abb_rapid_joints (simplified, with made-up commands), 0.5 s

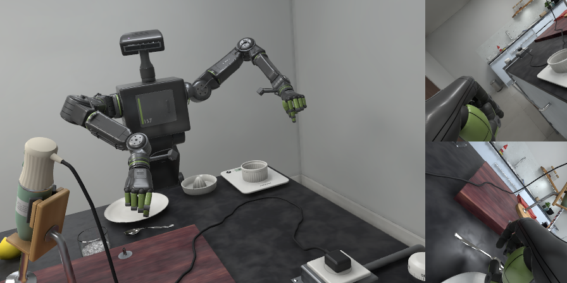R joints 102 20 -126 68 -124 49 -104, 705 -193 38, 20 -20 -96, 97 -11 22, 10, tips 17 29 106, 18 65 107, 6 43 75, -10 40 66, -22 39 60. L joints 14 122 -43 111 -124 -17 -130, 448 466 146, 49 -11 -87, -84 21 -50, 0, tips 21 -44 80, 17 -47 124, 6 -44 74, -10 -40 66, -22 -39 60. Torso joints 428. Camera 1649 -284 502, -91 31 -28, 35 93 -12
T_ROB_R: MoveAbsJ [102.5,20.5,-125.9,68.2,-123.6,49.4,-104.0], v10, fine, tool0;
T_ROB_R: g_MoveTo 10.4;
T_ROB_R: Set_thumb [17.2,28.8,105.9];
T_ROB_R: Set_index [17.8,65.1,107.3];
T_ROB_R: Set_middle [6.2,43.3,74.7];
T_ROB_R: Set_ring [-9.8,40.1,66.3];
T_ROB_R: Set_little [-21.7,39.2,59.7];
T_ROB_L: MoveAbsJ [13.9,122.0,-42.7,111.2,-123.7,-16.8,-130.5], v10, fine, tool0;
T_ROB_L: g_MoveTo 0.0;
T_ROB_L: Set_thumb [21.0,-44.4,80.1];
T_ROB_L: Set_index [17.2,-47.5,124.4];
T_ROB_L: Set_middle [6.0,-43.9,74.4];
T_ROB_L: Set_ring [-10.0,-39.9,66.0];
T_ROB_L: Set_little [-22.3,-38.6,59.6];
Set_torso [427.7];

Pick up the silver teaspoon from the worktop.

T_ROB_R: MoveAbsJ [96.5,14.3,-123.8,54.5,-114.7,47.3,-114.6], v150, fine, tool0;
T_ROB_R: g_MoveTo 10.1;
T_ROB_R: Set_thumb [17.2,28.7,105.9];
T_ROB_R: Set_index [17.6,65.9,107.5];
T_ROB_R: Set_middle [6.2,43.3,74.8];
T_ROB_R: Set_ring [-9.8,40.2,65.9];
T_ROB_R: Set_little [-21.5,39.3,59.8];
T_ROB_L: MoveAbsJ [14.0,122.0,-42.7,111.3,-123.6,-16.7,-130.5], v10, fine, tool0;
T_ROB_L: Set_thumb [21.2,-44.7,80.6];
T_ROB_L: Set_index [16.5,-48.2,124.7];
T_ROB_L: Set_middle [5.9,-43.7,74.6];
T_ROB_L: Set_ring [-10.0,-39.9,65.9];
T_ROB_L: Set_little [-22.3,-38.6,59.5];
